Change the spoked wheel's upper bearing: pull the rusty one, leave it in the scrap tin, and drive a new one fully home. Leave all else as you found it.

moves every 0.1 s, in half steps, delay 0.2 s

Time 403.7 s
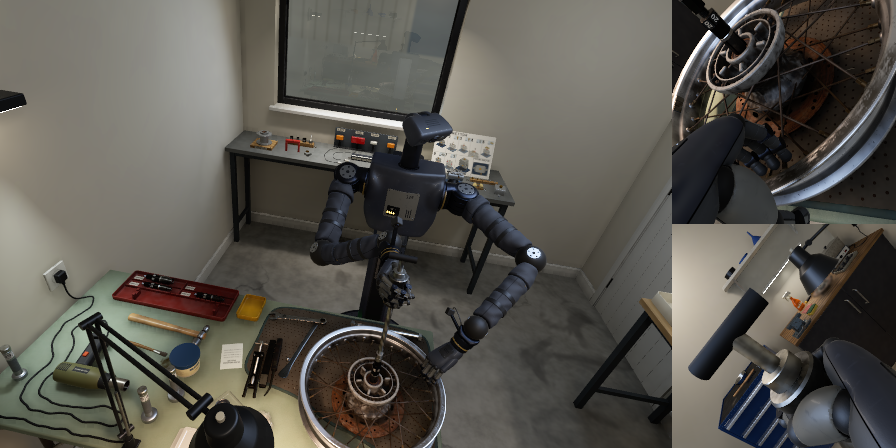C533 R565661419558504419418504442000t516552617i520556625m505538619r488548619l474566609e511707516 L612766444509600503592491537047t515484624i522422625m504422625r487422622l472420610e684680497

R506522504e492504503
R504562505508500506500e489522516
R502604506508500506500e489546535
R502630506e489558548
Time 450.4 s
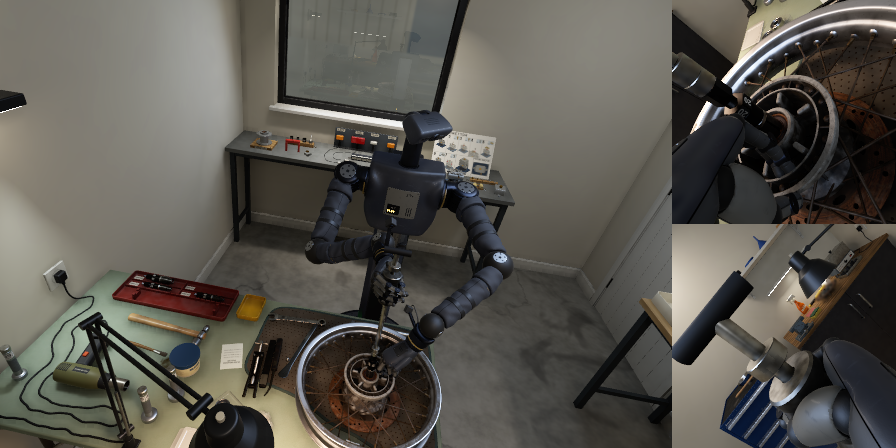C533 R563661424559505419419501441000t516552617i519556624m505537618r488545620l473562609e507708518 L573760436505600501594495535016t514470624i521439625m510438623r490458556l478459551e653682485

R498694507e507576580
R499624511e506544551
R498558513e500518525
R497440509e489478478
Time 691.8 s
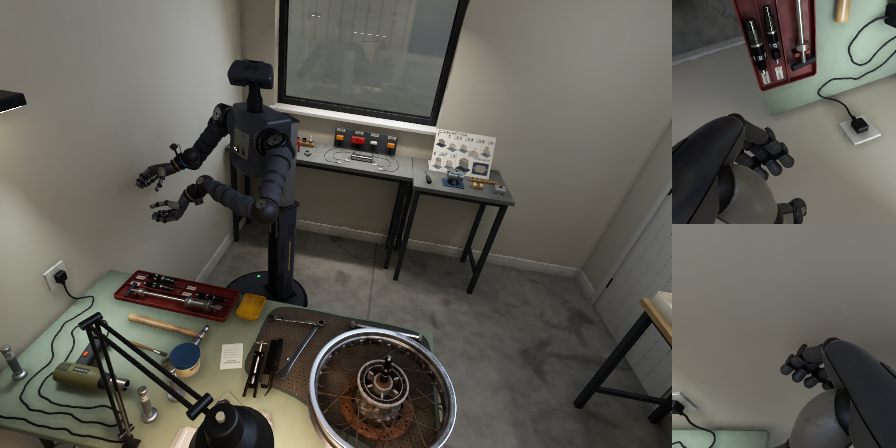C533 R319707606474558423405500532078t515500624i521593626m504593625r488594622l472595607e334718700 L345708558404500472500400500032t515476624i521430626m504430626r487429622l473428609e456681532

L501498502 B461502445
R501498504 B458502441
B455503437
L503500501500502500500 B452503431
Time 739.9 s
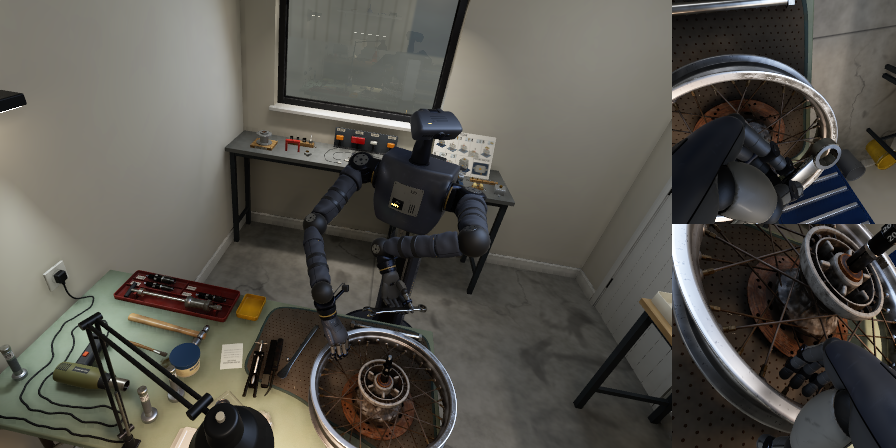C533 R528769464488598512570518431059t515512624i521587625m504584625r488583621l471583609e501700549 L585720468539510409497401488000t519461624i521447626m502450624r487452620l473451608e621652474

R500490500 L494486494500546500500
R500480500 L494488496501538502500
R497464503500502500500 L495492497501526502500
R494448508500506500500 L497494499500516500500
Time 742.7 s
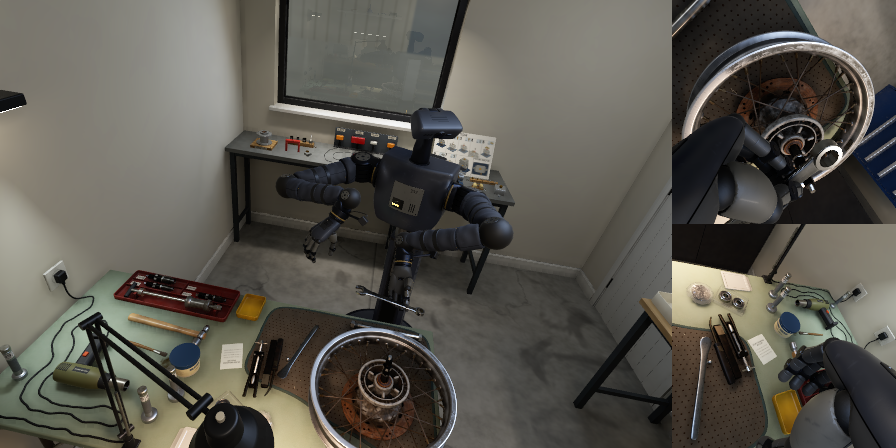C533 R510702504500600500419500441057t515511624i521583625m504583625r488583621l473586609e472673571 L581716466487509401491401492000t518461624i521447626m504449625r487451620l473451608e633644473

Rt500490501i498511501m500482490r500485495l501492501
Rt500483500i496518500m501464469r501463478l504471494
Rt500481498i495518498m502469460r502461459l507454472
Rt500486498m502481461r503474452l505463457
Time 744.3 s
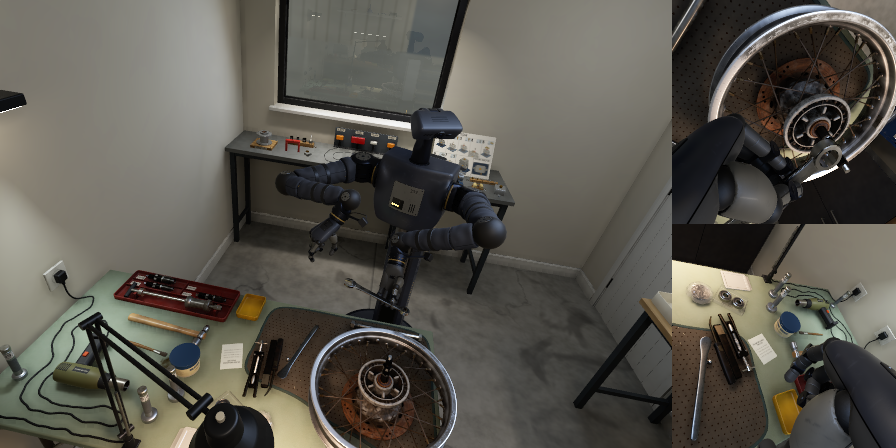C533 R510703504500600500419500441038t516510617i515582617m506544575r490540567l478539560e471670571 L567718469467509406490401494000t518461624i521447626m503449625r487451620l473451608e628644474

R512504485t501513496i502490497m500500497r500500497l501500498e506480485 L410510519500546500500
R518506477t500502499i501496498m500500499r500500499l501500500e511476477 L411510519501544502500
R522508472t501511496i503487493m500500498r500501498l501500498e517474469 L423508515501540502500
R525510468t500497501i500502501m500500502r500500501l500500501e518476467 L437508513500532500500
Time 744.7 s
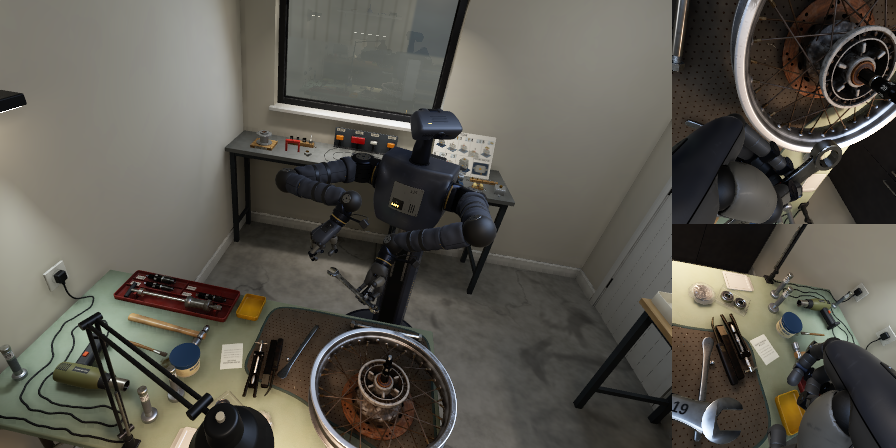C533 R512704502500600500419500441024t516520607i516575610m506544574r490540566l478539559e471666570 L546720474437509423488401498000t518461624i521447626m503449625r487451620l473451608e622645476

R522510472t500501500i500497500m500500501l500501500e519488468 L456506508502522499500i497533480m502512494
R517508475t500495502i499506503m500500502l500500501e515498476 L472502505503514501500
R513506483i499503501r500500501e510502484 L487500504501508502500
R510502491
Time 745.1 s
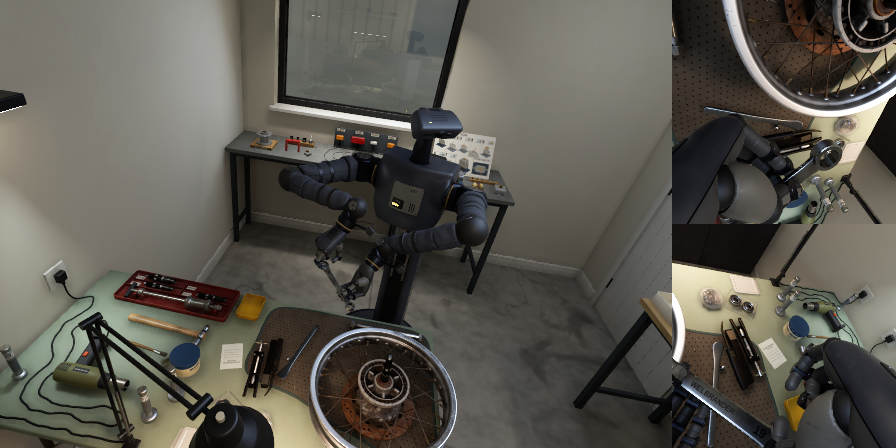C533 R516707496500600500419500441016t517525606i518568607m506544574r490540565l479539559e475662563 L531722477420509440488401500000t518461624i521447626m503449625r487451620l473451608e617645477

Rt500499500
hold
Lm503512493r502505498
R500500500
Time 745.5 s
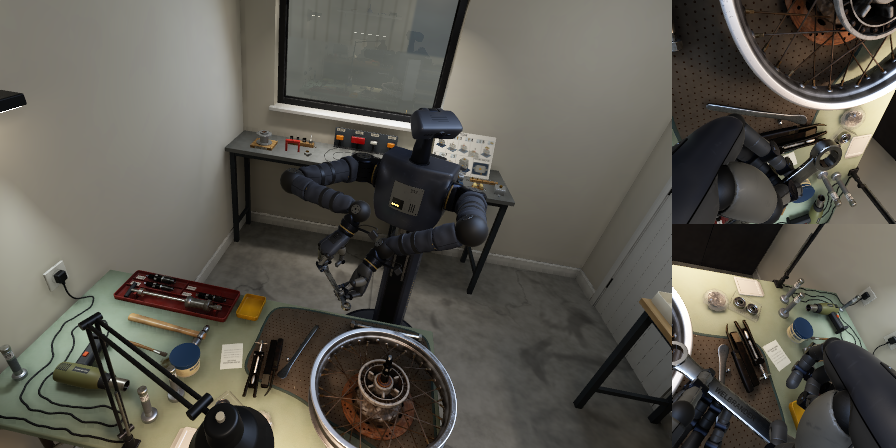C533 R518707493500600500419500441020t517522607i517571608m506544574r490540566l479539559e477662560 L529722478418509443489401501000t518461624i521447626m502449625r487451620l473451608e617645477

Lt500457472m502511494r501504498
Lt500456471i497533480m496508495r500503499
hold
L500500500m497510494r501504498
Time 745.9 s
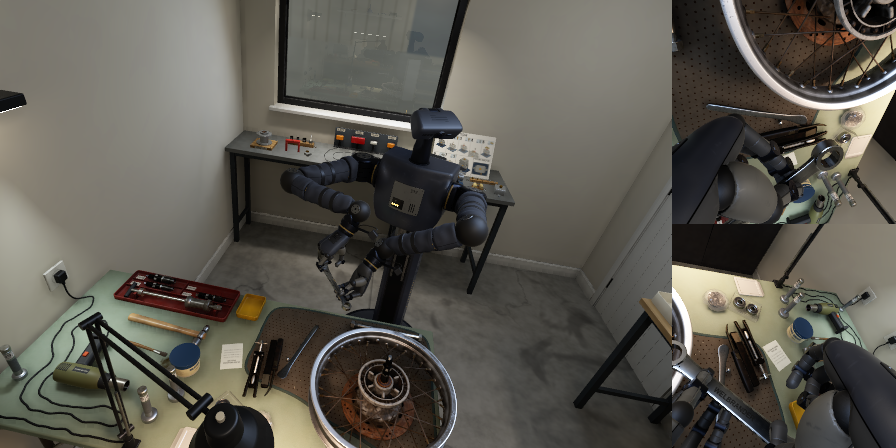C533 R518707493500600500419500441020t517522607i517571608m506544574r490540566l479539559e477662560 L529722478418509443489401501000t519461624i521447626m509449625r488451621l473451608e617645477

Lm501512494r501506497
hold
hold
L501500502501498497500m497510494
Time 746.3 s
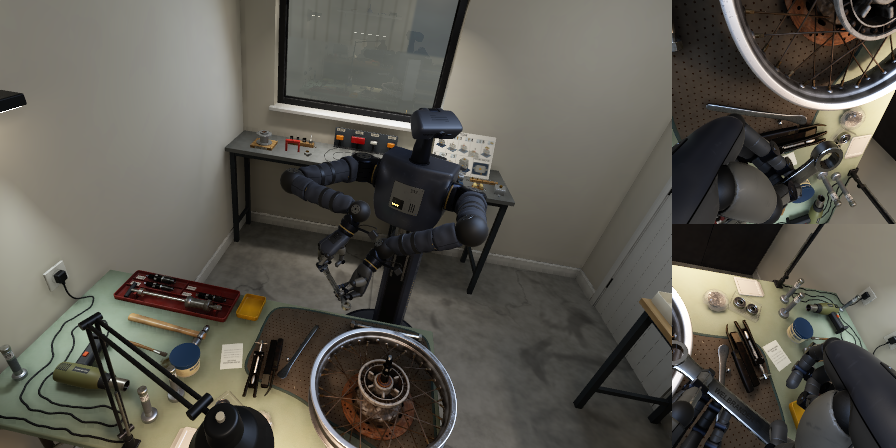C533 R518707493500600500419500441020t517522607i517571608m506544574r490540566l479539559e477662560 L529722478418509443489401501000t518461624i521447626m504448625r488450621l473450609e617646477

L501500502501496496500e499504498
L499498503501494496500e496510499
L501500504500492494500t502457472m499512494e492514501
R502506499 L500500506499488490500e484516503
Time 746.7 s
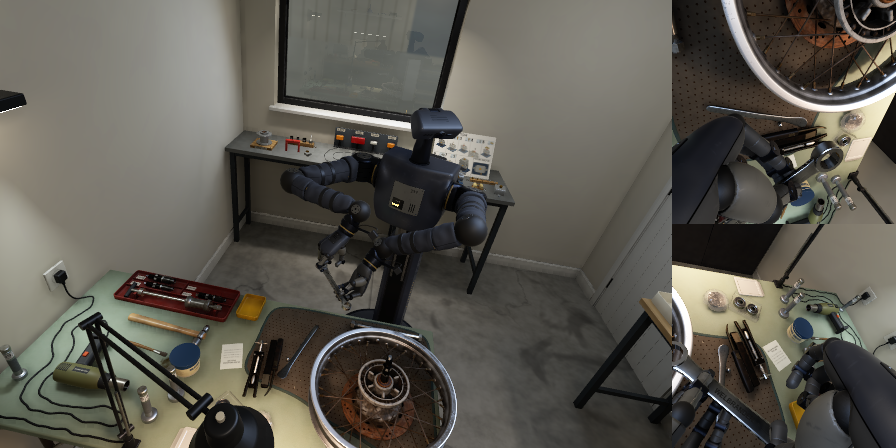C533 R518707493500600500419500441020t517522607i517571608m506544574r490540566l479539559e477662560 L529722478419510442487401500000t518461624i521447626m506448625r487450621l473450609e616646477

R501516497 L500500506498486488500e480520504
R503528497 L499500504499488490500e484520503
R505538496 L499502504499490492500e488518502
R505544496 L499500503501492496500e494518500
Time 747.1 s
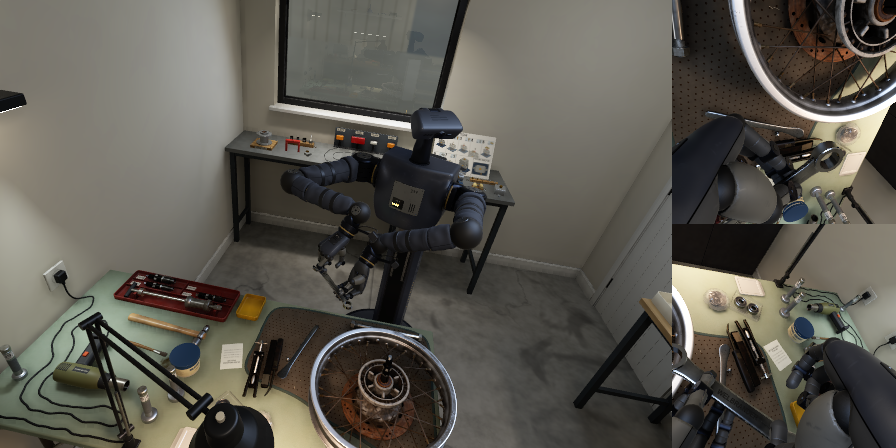C533 R519709493500600500419500441020t517522607i517571608m506544574r490540566l479539559e477663560 L529722479426515435480402500000t518461624i521447626m506448626r487450621l473450609e613649477

R503544497 L501500502501494497500
R501538497
R502530499 L501498502500500500500
R500522500 Lt503457472m499512493r502507497l502501499
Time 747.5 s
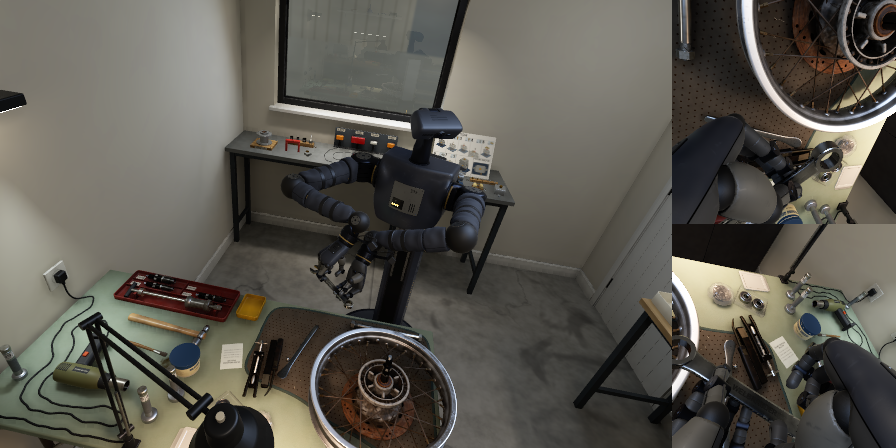C533 R519718492500600500419500441020t517522607i517571608m506544574r490540566l479539559e478668559 L529723479431519430475403499000t518461624i521447626m506448626r487450621l473450609e611653478

R501520502 Le500504500
R500514500
R500508500 Lm497513492r500505498l500499500
hold
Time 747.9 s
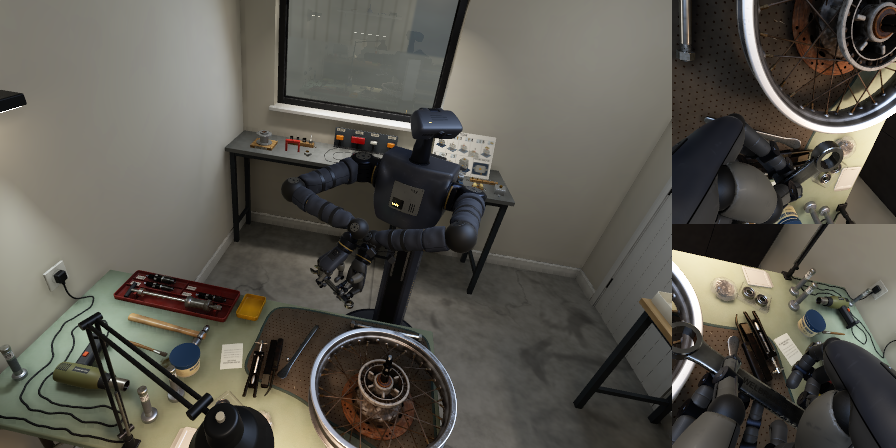C533 R519724492500600500419500441020t517522607i517571608m506544574r490540566l479539559e479671559 L529723479431519430475403499000t518461624i521447626m508448625r489451621l474450608e611653478

hold
Lt503457472m502510494r501507497l499499500
hold
Rt500504500i500496500
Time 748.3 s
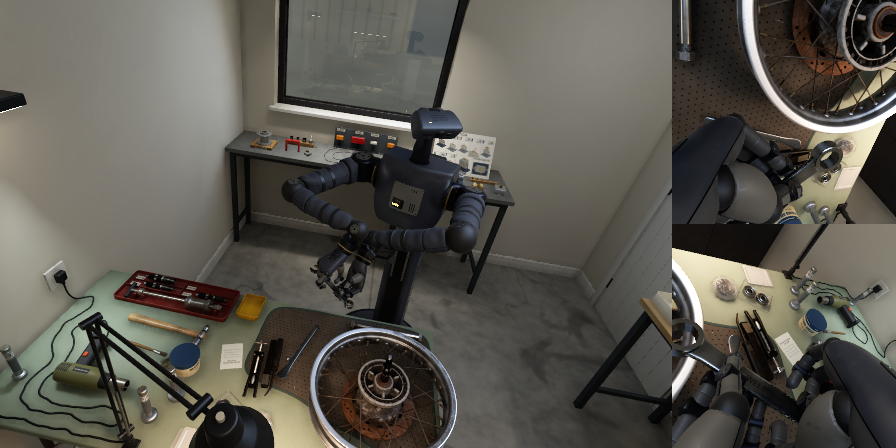C533 R519725491500600500419500441020t517522607i517571608m506544574r490540566l479539559e479671559 L529723479431519430475403499000t518461624i521447626m501449625r488451621l474449608e611653478

Rt501505500i501495500
Ri501495500
Rt500503500i500495500
Ri500495500
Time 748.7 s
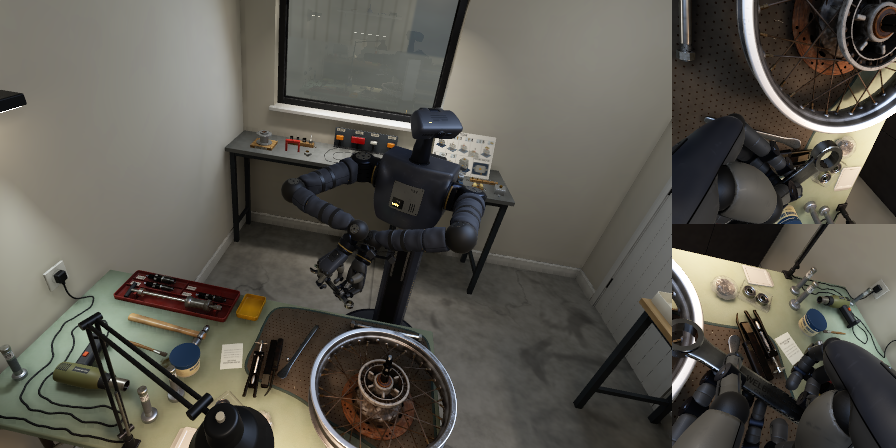C533 R519725491500600500419500441016t517525607i517568608m506544574r490540566l479539559e479671559 L529723479431519430475403499000t518461624i521447626m501449625r488451621l473448608e611653478

Rt500502500i501495500
Rt500502500i500495500
Rt500503500i500495500
Rt500500499i500499499
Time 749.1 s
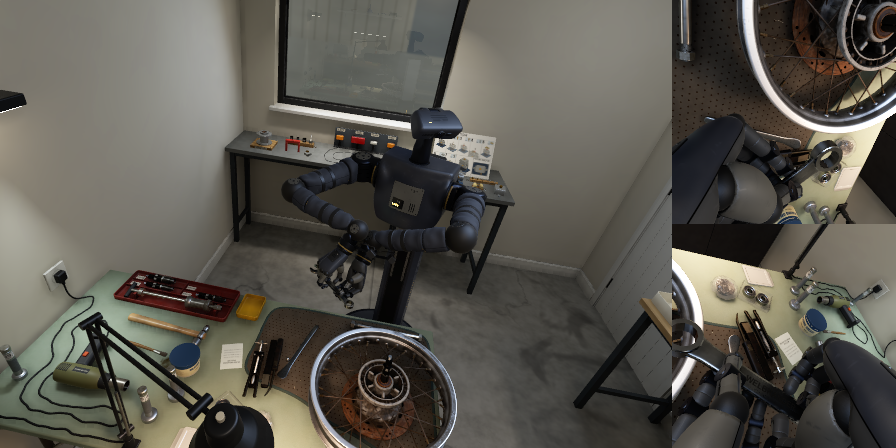C533 R519725491500600500419500441010t517528607i518563608m506544574r490540566l479539559e479671559 L529723479431519430475403499000t518461624i521447626m501449625r488451621l473448608e611653478

Rt501504498i501496497m500500498r500500498l500500499
Rt501508496i502493495m500500497r500500497l501500497
Rt501509496i502492496m500500497
Rt501509496i502490496m500500497r500500497
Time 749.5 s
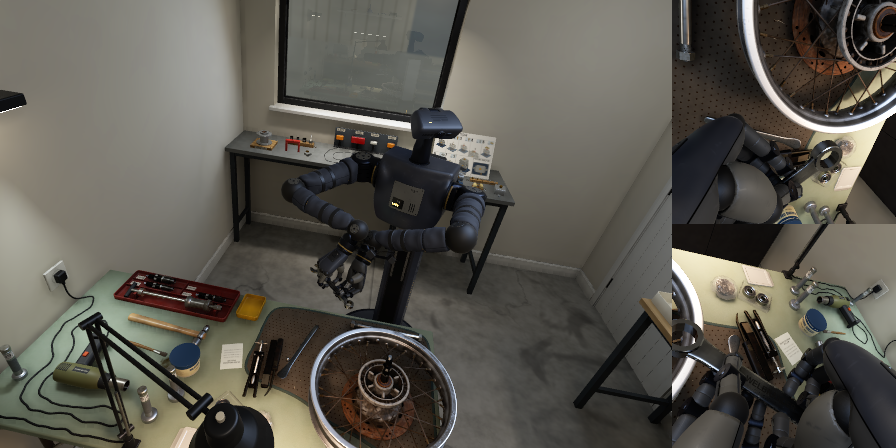C533 R519725491500600500419500441008t518530606i518561607m506544573r490540565l479539559e479671559 L529723479431519430475403499000t518461624i521447626m501449625r488451621l473448608e611653478

Ri501490496m500500497r500500497l501500497
Rm500500497
Rm500500497r500500497
Rm500500497r500500497l500500498
Lt502457472m504510494r502507496
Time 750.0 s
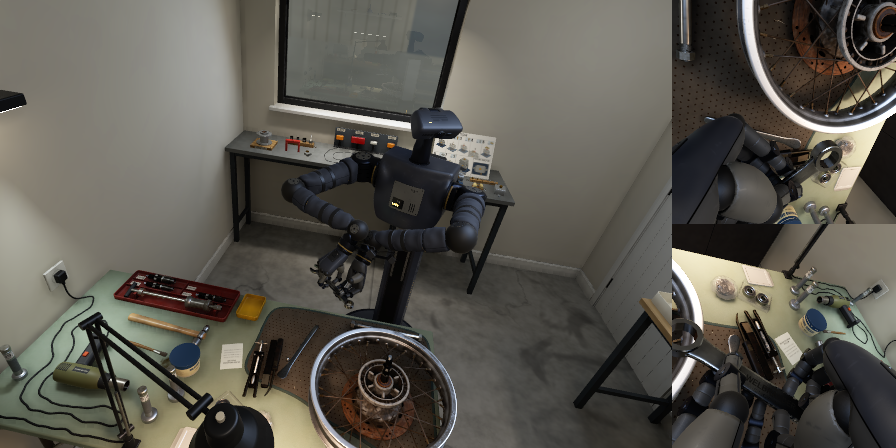C533 R519725491500600500419500441006t518531606i518561608m506544569r490540561l479539555e479671559 L529723479431519430475403499000t518461624i521447626m501449625r488451621l473448608e611653478

Rm500500497r500501498l500501498
L501500502500500500500t500466482i498526486m502508495r501506497
Lt499487496i499509497m497504498r500502499
Rm500501498r499501499l500501499 Lt500501500i500499500m495500500r499499500l500499500
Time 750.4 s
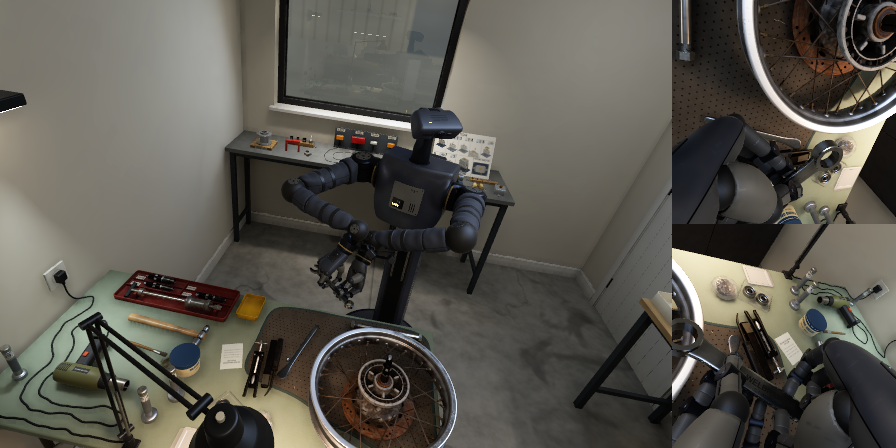C533 R519725491500600500419500441006t518532606i518561608m507544566r491540558l479539553e479671559 L529723479431519430475403499000t518461624i521447626m506449625r488451621l473448608e611653478

Lt500502500i500498500m497498500r500498500l500498500
Lt500503499i500497499m499497499r500497500l500496500
Rt500507497r500501499l500501499 Lt500503499i500496499m499496499r500496500l500495500
Lt498511500i500487499m499487500r499482502l499487501
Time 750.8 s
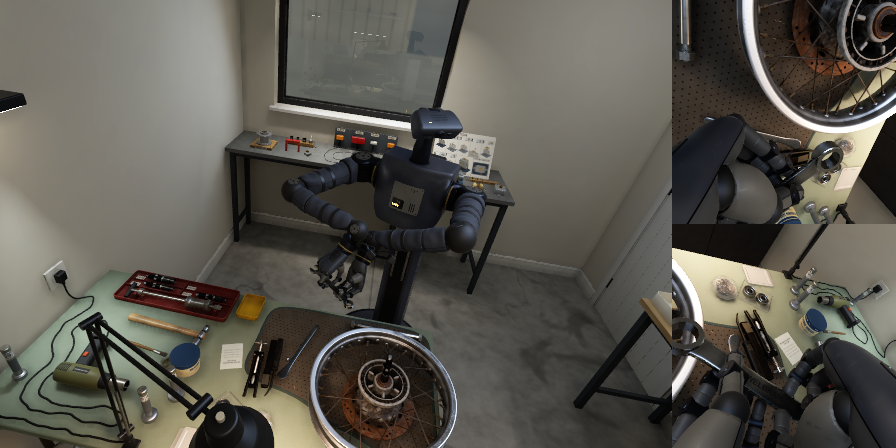C533 R519725492500600500419500441006t518532606i518561608m507545563r490541557l479541552e479671559 L529723479431519430475403499003t519464624i521445627m502448625r488450621l473448608e611653478

Lt497513501i500485500r499486501l499488501
Rr500502499 Lt497509501i500489500m502488501r500490500l499490501
Rt500509496i502489495 Li500496500r501495499l500492500
Rt500507496i501493497r500501500l500500501 Lr501495499
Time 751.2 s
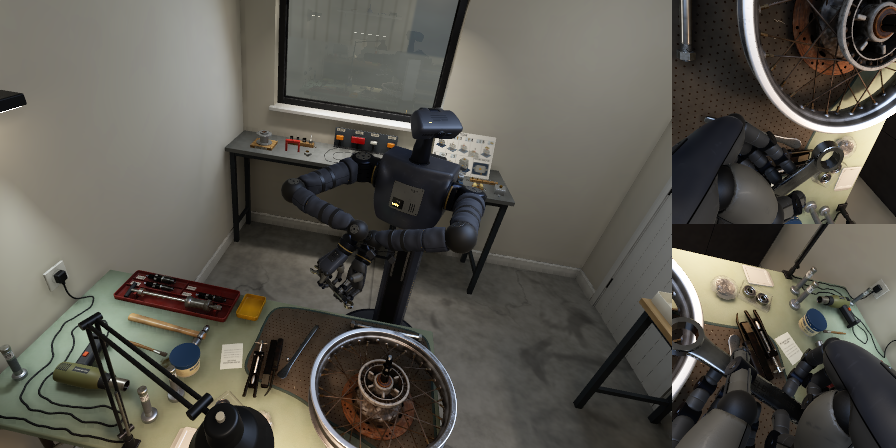C533 R519725491500600500419500441006t518531607i518560608m507545563r490542556l478542551e479671559 L529723479431519430475403499022t517473624i521434625m501436625r487436623l472436609e611653478

Rt500504497i501496498m500500502r500499502l500499502 Lm501499500l501496500
Ri501496499m500499503r500499503l501499503 Lm501499500r500498500
Rm500499504r500499503l501499503 L503498503
L507496508
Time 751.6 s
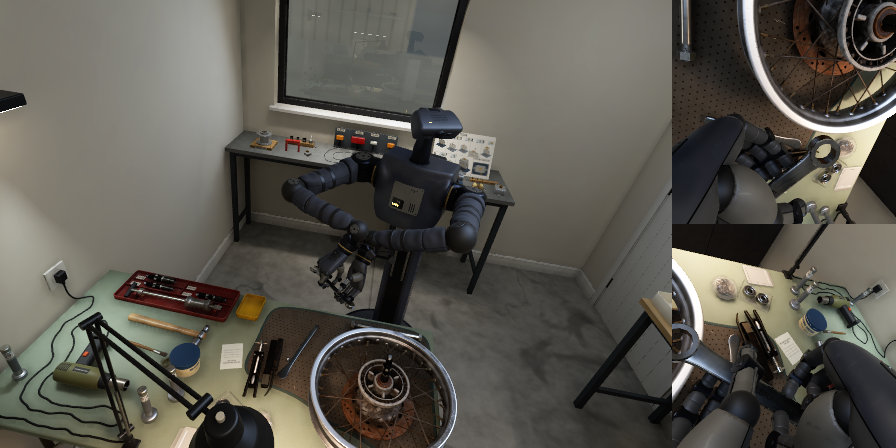C533 R519725491500600500419500441006t517531608i518559607m507545563r490543556l478542551e479671559 L529723479431519430475403499031t515477625i521430625m503431625r488431622l472429609e611653478

Rm500500502r500499502 L513496515
L521494520
L528492520
L533488516
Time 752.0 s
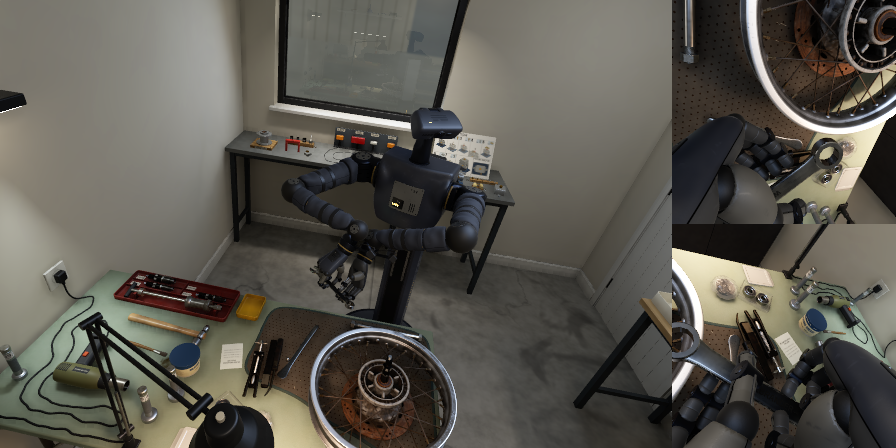C533 R519725491500600500419500441006t518531608i519560608m506544567r490542560l479541554e479671559 L531723481431519430475403499032t515477625i521430625m504430625r488430622l473428609e612653478

L539486504
L543482484
L548478461
L551476443
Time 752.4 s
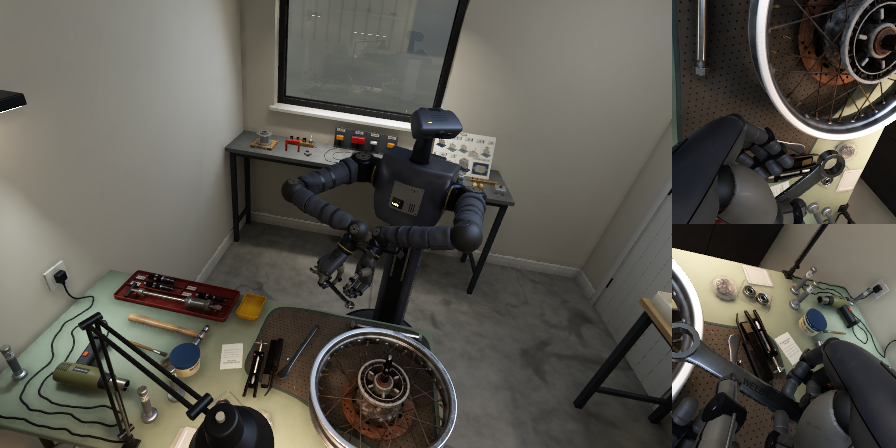C533 R519725492500600500419500441006t518531608i519560608m506544568r490541560l479541554e479671559 L538720484431519431475403499032t515477625i521430625m504430625r488430622l473428609e616651476

L546478443
L539482451
L527486466
L514490479
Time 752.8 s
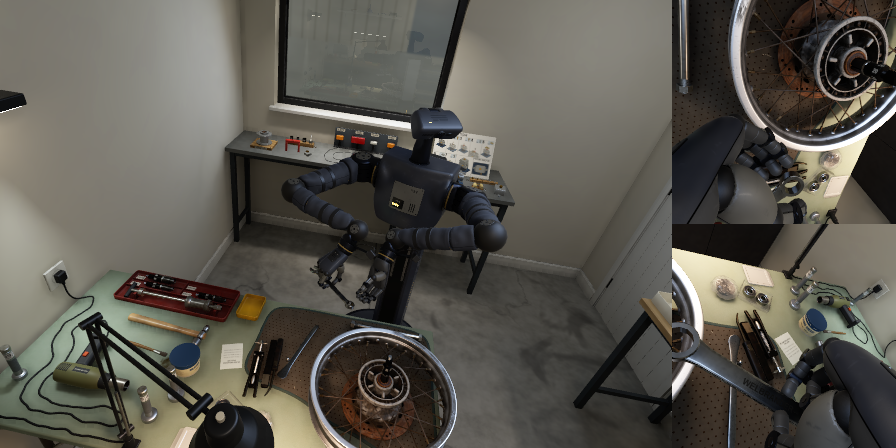C533 R519725491500600500419500441006t518531608i519560608m506544568r490541560l479541554e479671559 L549715473431519430475403499032t515477625i521430625m504430625r488430622l473428609e632646473

L505496490
hold
hold
hold
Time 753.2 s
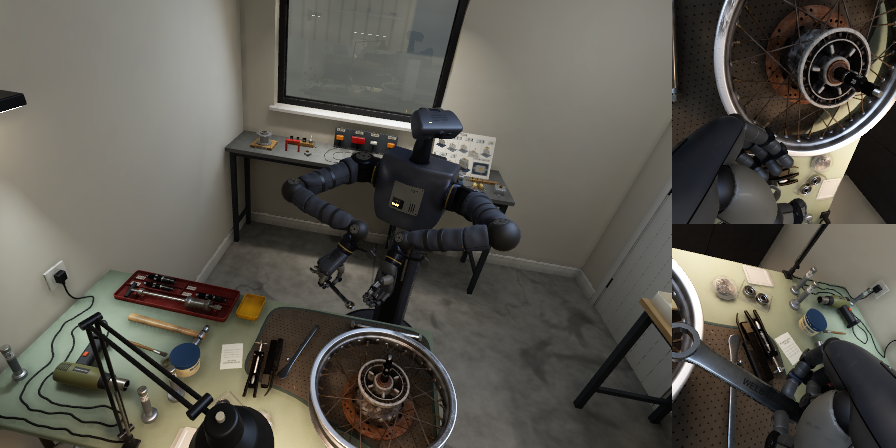C533 R519725491500600500419500441006t518531608i519560608m506544568r490541560l479541554e479671559 L552713468431519431475403499032t515477625i521430625m504430625r488430622l473428609e639644473

Lt500501500i500498500
Lt500508501i501490502m500494501r500505498l500501500
Lt500521501i502478502m501483502r501522485l503514495
Lt500530499i503470499m502471501r502528467l506530480
Lt500528498m502471499r502524453l506531462
Li501485497m501480498r501508463l503518458
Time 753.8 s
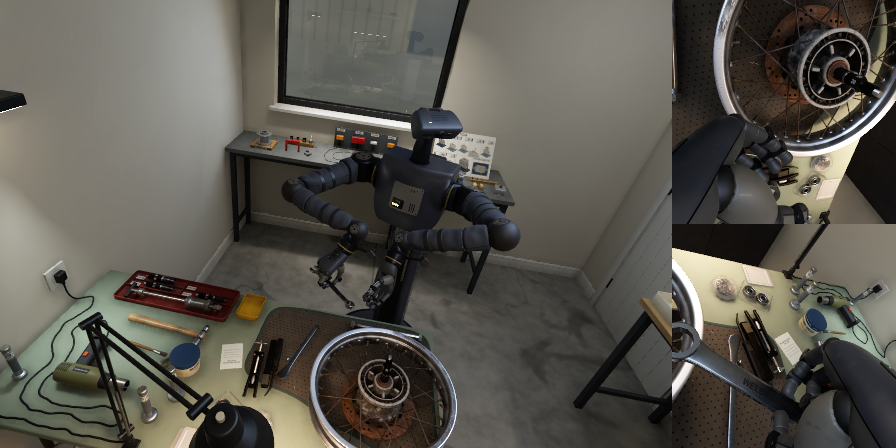C533 R519725491500600500419500441006t518531608i519560608m506544568r490541560l479541554e479671559 L552713468431519430475403499048t515484626i522419627m504423627r488437618l473431609e639644473

Lr501501478l500504473
Ll500499488
Lr500501497l500500496
Lr500500498l501500497
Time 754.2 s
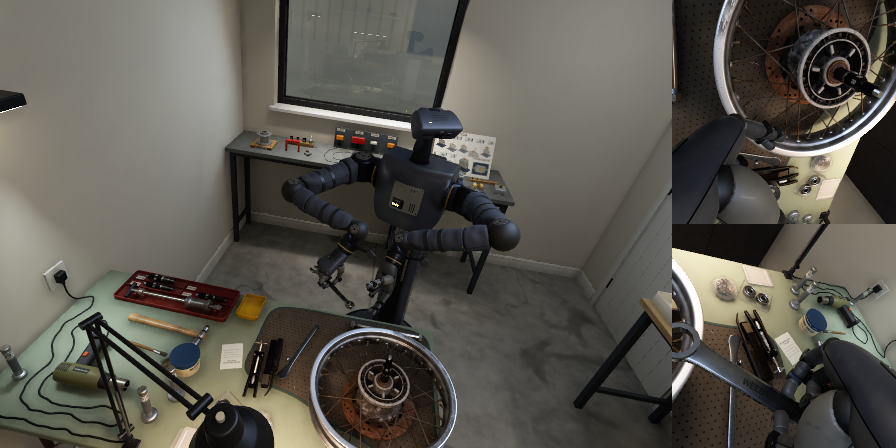C533 R519725491500600500419500441006t518531608i519560608m506544568r490541560l479541554e479671559 L552713468431519430475403499096t515512623i524395624m506395626r490459570l479461564e639644473

L502500499t500499500i500504501m500501500
R497504505500496500500 L510496499t500490501i500513501m500510499
R492512509500492500500 L519492500t500489501i500515501m500512500
R485526518500484500500 L531488498503498503500t500485501i500512500m500512500
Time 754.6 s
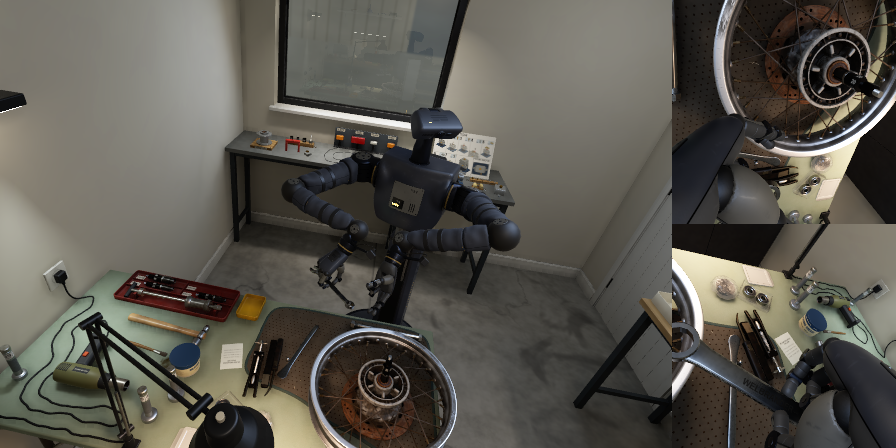C533 R519725491500600500419500441006t518531608i519560608m506544568r490541560l479541554e479671559 L552713468431519430475403499096t515512623i524395624m506394626r490460566l479461560e639644473

R475540525500474500500 L545484496508494506500t500487500i500511500m500512500
R467552534500466500500e461508568 L544486494517484513500t500487500i500512500m500512500
R461562542500460500500e459506581 L534488489529472524500t500486500i500512500m500512500
R458568544500458500500 L516498486542462532500t500494500i500505500m500511500
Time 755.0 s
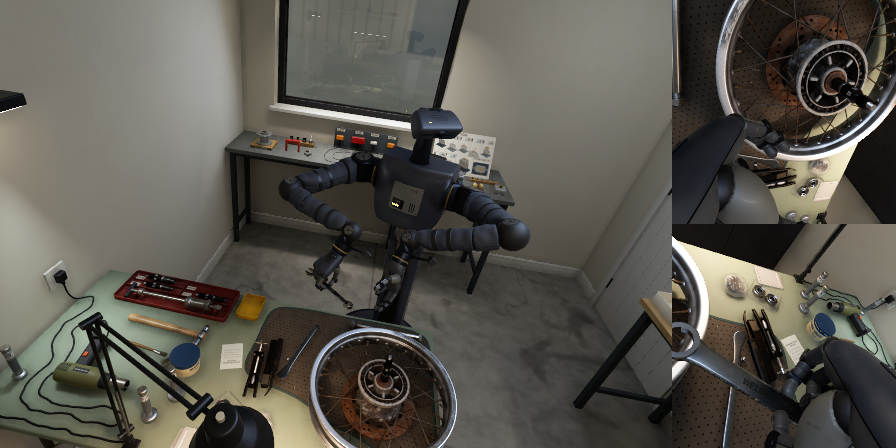C533 R516731495500600500427500432006t518531608i519560608m506544568r490541560l479541554e474674566 L559711467432520430477403495071t515496624i523412625m506409625r490460566l479461560e648643473

R458568544500458500500 L499504484553452539500t500497500i500504500m500505500
R458568544499458498500 L492508482561448543500t500498500m501504500
R457568542499458498500 L491508478564446542500t500495500i500504500
R462570538500462500500 L494508477566444539500t500501500i500501500m500501500e528526503
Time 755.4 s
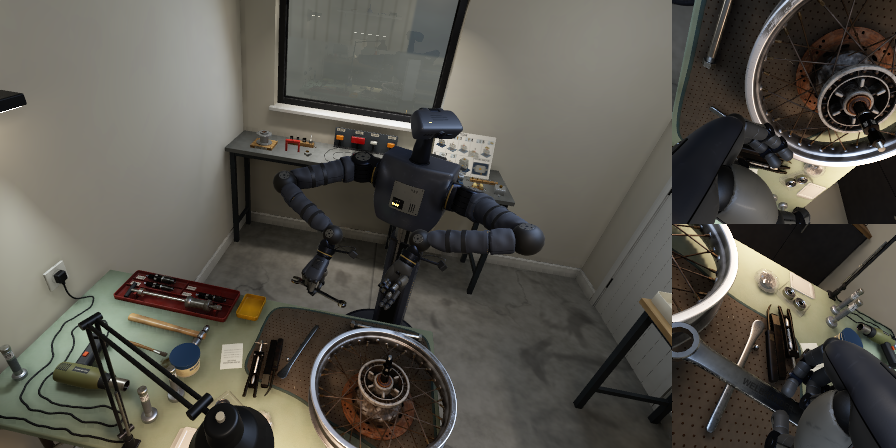C533 R507746504499600501452500412006t518531608i519560608m506544568r490541560l479541554e467676584 L564710464448529420506407463048t515485624i523422625m506422625r490460566l479461560e659648474

R466570532500470500500 L499506477565444537500t500499500e529522505
R472570522497478499500 L502506474564444536500i500499500
R477572514497488499500e504520505 L505508471568444534500
R484574508500494500500e508528491 L508508468570444532500
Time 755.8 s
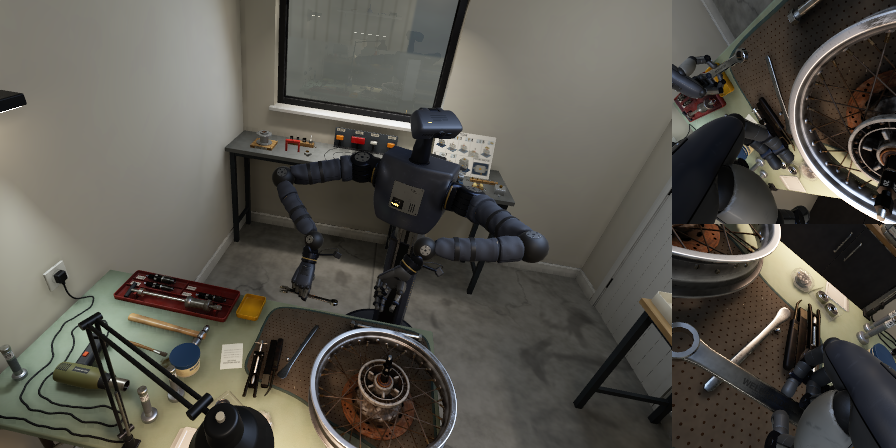C533 R498762513500600501479501402006t518531608i519560608m506544568r490541560l479541554e464678598 L564713459470557423553443437045t515484624i523425626m506423625r490460566l479461560e665654474

R486572503e511538490 L511506465569446530500
R487566500e513538489 L517508463569446530500
R490558501 L521510461571444529500
R494546502 L525512460570446527500
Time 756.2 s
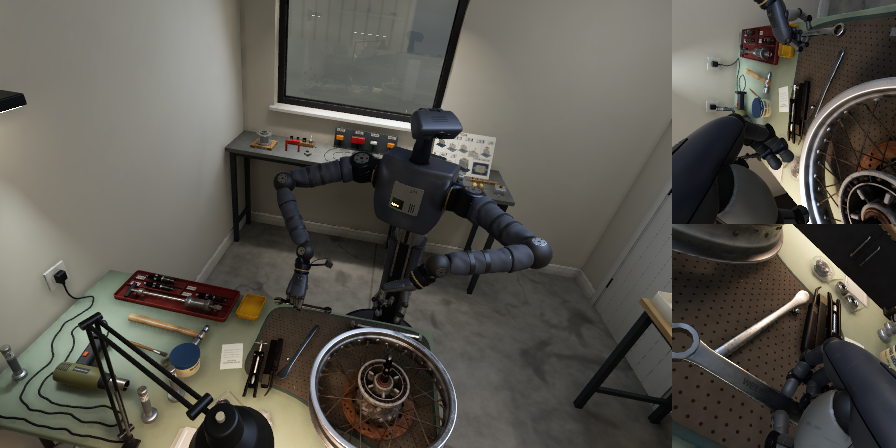C533 R494779515500600500485500401006t518531608i519560608m506544568r490541560l479541554e466685598 L566716453480585452587492451044t515483624i523424626m506423625r490460566l479461560e672660476

R496534501 L530512458570446527500
R498524501 L535514455573446529500
R500516500t500505496i500496499m500500501l500499501 L541516453573446529500
R502508499 L546520453573446529500
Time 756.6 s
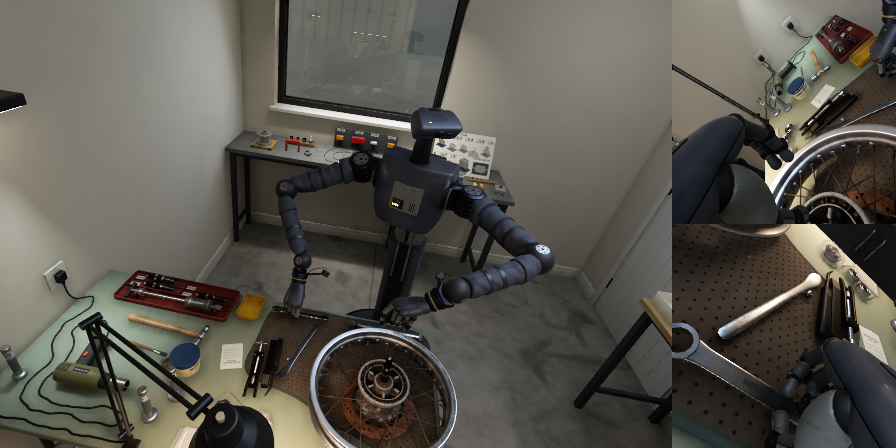C533 R492790515500600500485500401006t518531608i519560608m506544568r490541560l479541554e468691596 L571719445472596493596528498044t515483624i523424626m506423625r490460566l479461560e678668479

R500506500t500504497 L552524453571446529500
Rt500501499i500497498 L558526453571446529500e531548530
Rt500499501i500499499m500500499l500501499 L563528454570446532500e531560536
Rt500497501i500501499 L558532458563450530500e525562536
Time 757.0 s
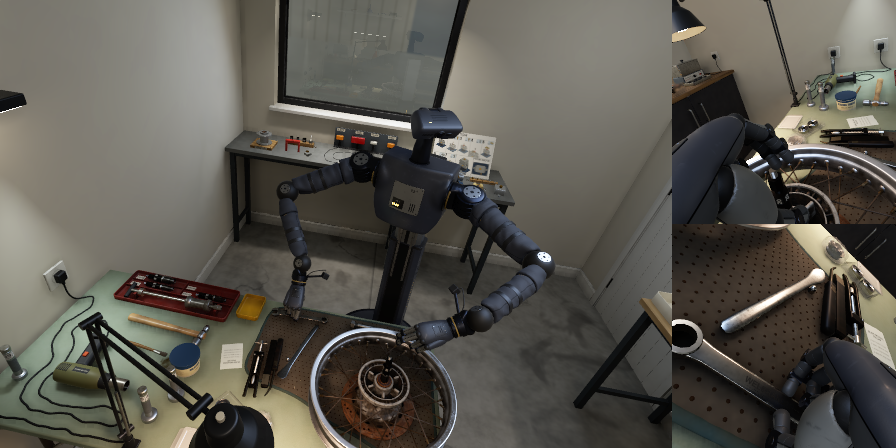C533 R492792515500600500485500401006t517532606i518561610m506544568r490541561l478540555e469693596 L578722437451583525581534547044t515483624i523424626m506423625r490460566l479461560e684677483

Rt500499501i500499500 L544534462555458526500e514552531
Rt500498501i500501500 L518536473542468520500e497548518
Rt500496500i500503500 L494538481527478512500e484544509
R499500503t499490501i499511499m500500503r500500502l500500502 L473538488515488506500e469546502
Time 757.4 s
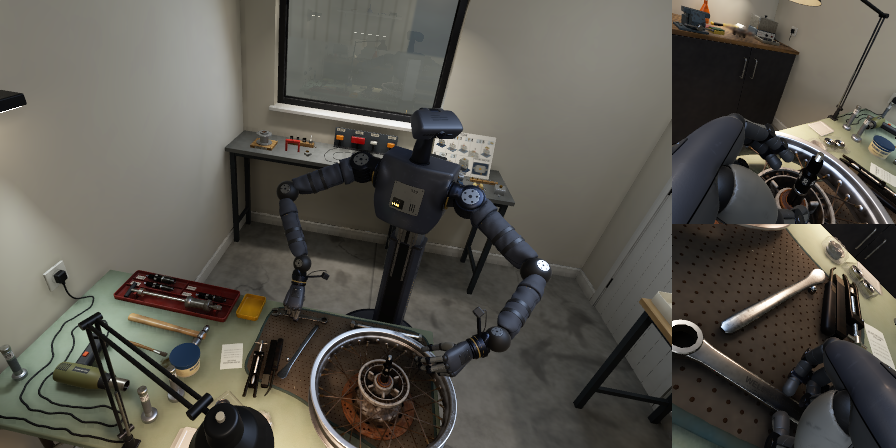C533 R492792515500600500485500401008t517530607i518562609m507544568r490541561l478541554e469693596 L590727428423553535548514586044t515483624i523424626m506423625r490460566l479461560e689689491

R498498501t499491500i499511498m500500505r500499503 L459538490e458548499
R500492500t500497499i500507498m500500505r500499504 L456538495e455544498
R500486500i500500499m500500504l500500502 L461532496e461534496
R500476500t500503499r500500502 L472522497
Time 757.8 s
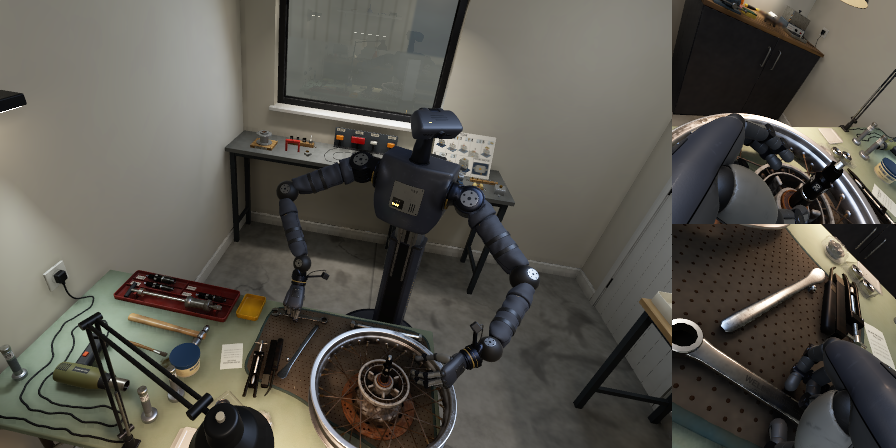C533 R492792515500600500485500401020t517522608i517571608m507544570r490541562l478541556e469693596 L587736423414539532535500594044t515483624i523424626m506423625r490460566l479461560e683700492

R502464499i500498501r500500502l501499503 L480512498
R501450502t500501500 L492508501
R501440502e485456507
R500430500 L500500500
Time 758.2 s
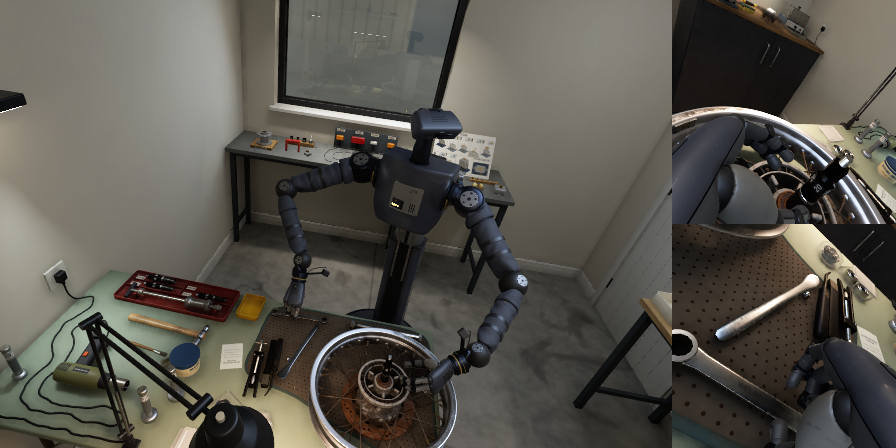C533 R492787515500600500485500401019t517523606i517571607m507544574r490540565l478540558e468690597 L580742422414540532535500594044t515483624i523424626m506423625r490460566l479461560e676705491

R499424498
R500432500
R500442500
R500456500
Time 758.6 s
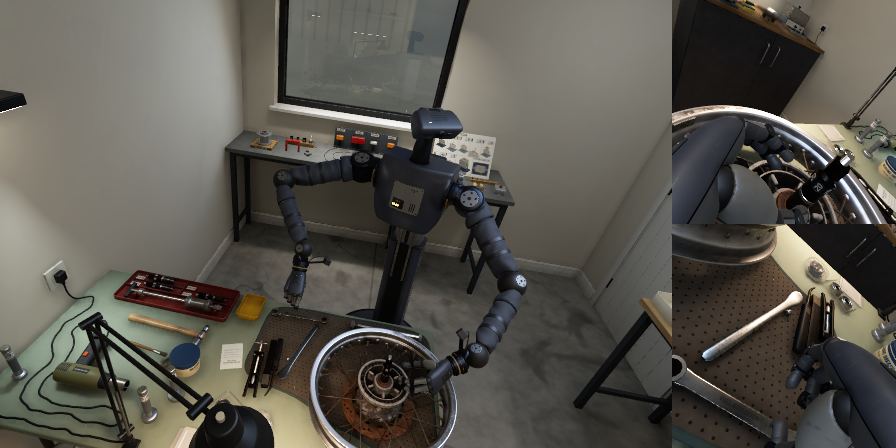C533 R492772515500600500485500401018t517524606i517570608m507544574r490540566l479540559e464680600 L579742422414540532535500594044t515483624i523424626m506423625r490460566l479461560e676705491

R500470500
R500486500
R500496500
hold
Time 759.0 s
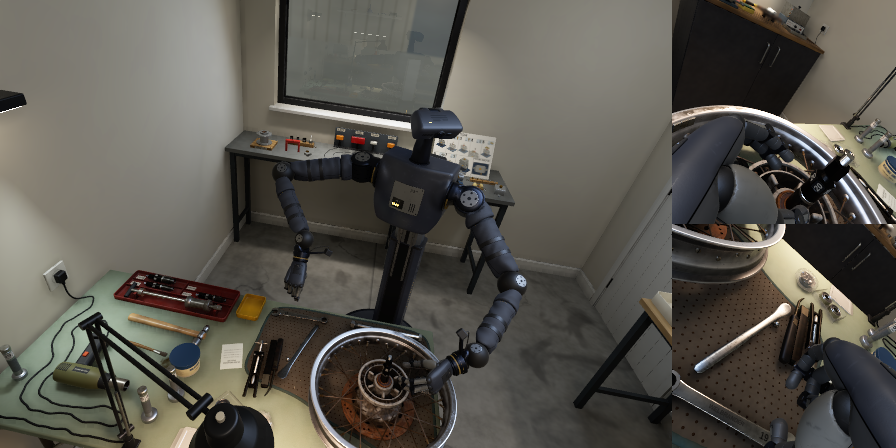C533 R492762515500600500485500401018t517524606i517570608m507544574r490540566l479540559e463675603 L579742422414540532535500594044t515483624i523424626m506423625r490460566l479461560e676705491

hold
L495500504t500499500i500501500
L489504506t500490499i500505499m500504499r500500499l500500499
L479508507t500497500i500503500m500503500r499500500l499500500
L472512509t501489498i500505499m500506499r500500499l500500499
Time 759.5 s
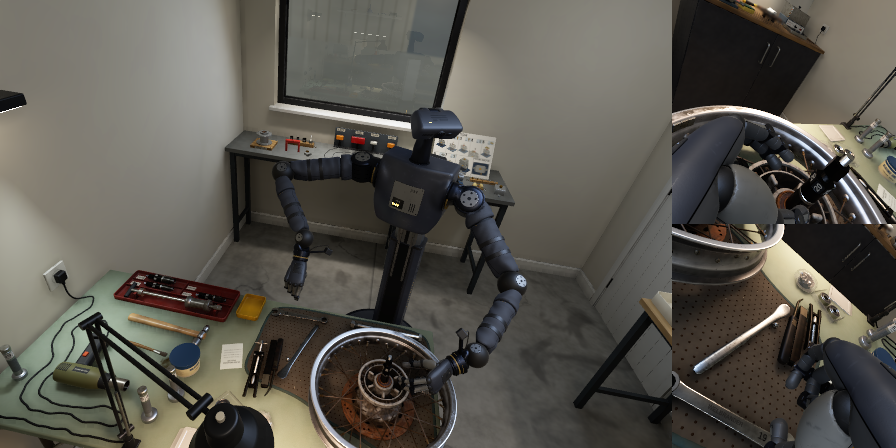C533 R492761515500600500485500401018t517524606i517570608m507544574r490540566l479540559e463675603 L579742422414540532535500594044t515483624i523424626m506423625r490460566l479461560e676705491

L468512513t500502500i500499500m500501500r500500501l500500501
L470512512499500503500
L476510510
L481508506500500500500
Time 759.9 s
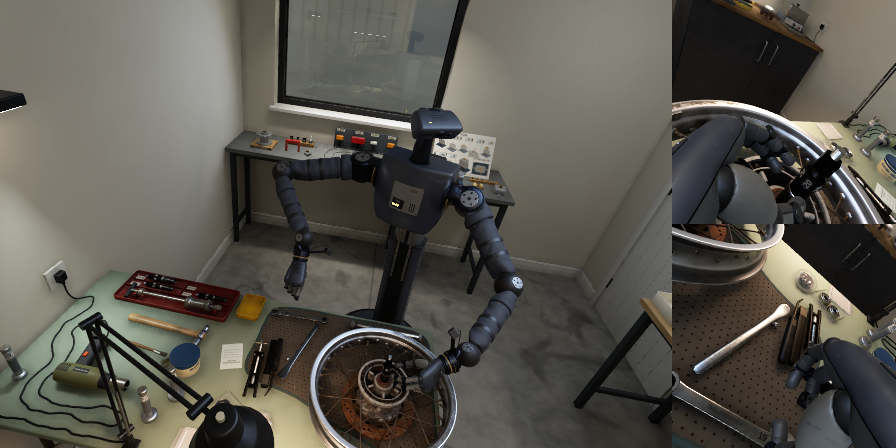C533 R492761515500600500485500401018t517524606i517570608m507544574r490540566l479540559e463675603 L573744425414540532535500594031t516474623i523429625m506428625r490460565l479461559e673707491

L487506504
L492504503
hold
hold
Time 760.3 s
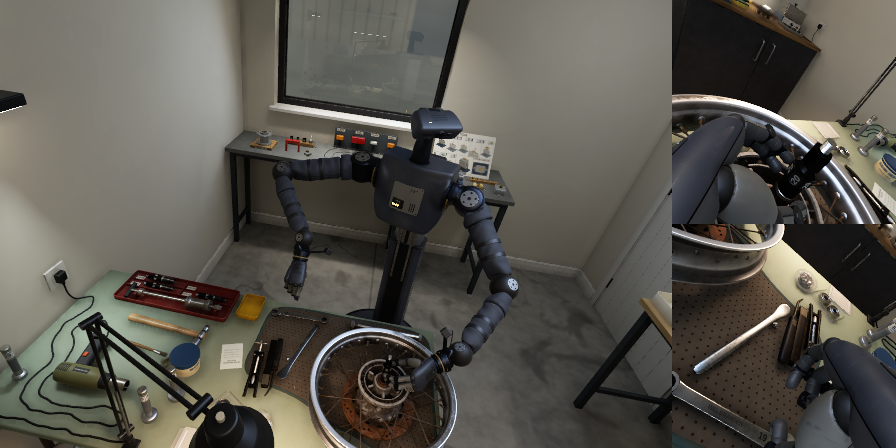C533 R492761515500600500485500401018t517524606i517570608m507544574r490540566l479540559e463675603 L569746426414539532535501594037t515479624i523427625m506427625r490460566l479461560e670709491

Lt500497500i500503500m500503500
Lt500489500i500511500m500511500
hold
Lt500490500i500511500m500511500
L499500503t500499499i500501499m500501499l500500499
